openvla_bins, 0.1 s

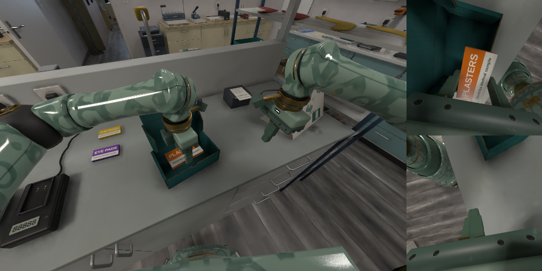R 198 6 422, -9 68 72, -35 -70 62, 0. L -62 53 428, -1 66 75, 56 63 -55, 57. Base. Head -5 49. Camera 483, 0 -66 -75

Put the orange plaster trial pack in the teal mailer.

128 128 128 128 128 128 0 130 134 147 128 128 128 122 128 128 128 128 128
